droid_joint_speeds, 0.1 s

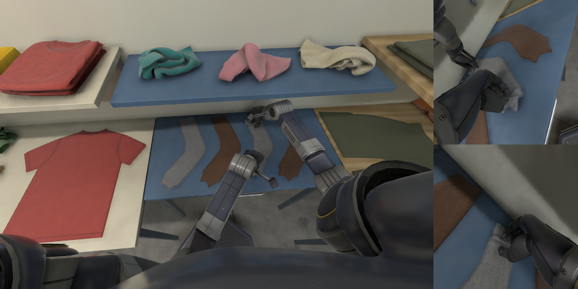R joints 53 42 -68 71 36 -53 3, 590 -294 816, 0 0 -100, 99 11 0, 19, tips 14 28 124, 21 61 125, 4 63 125, -12 59 122, -28 61 109. L joints 83 -32 -122 78 -23 -58 -6, 347 -215 814, 0 -1 -100, -70 72 0, 0, tips 16 -52 117, 21 -57 124, 4 -54 122, -12 -57 122, -28 -59 109. Torso joints 617. Base. Head -10 58. Camera 99 -13 1463, 52 -9 -85, -17 -99 0

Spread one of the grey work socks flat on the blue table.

[0.03, -0.03, -0.01, 0.05, -0.02, -0.02, 0.00, 0.88, 0.000, 0.012, 0.000, 0.000, -0.013, 0.000, 0.000, -0.012, 0.000, 0.000, -0.020, 0.000, -0.001, -0.016, 0.000, 0.04, -0.04, -0.01, -0.05, -0.02, 0.02, -0.02, 1.00, -0.002, -0.009, -0.002, 0.000, 0.012, -0.004, 0.000, 0.016, -0.001, 0.000, 0.000, 0.000, 0.000, 0.000, 0.000, 0.000, 0.000, 0.000, 0.00, 0.00, 0.00]
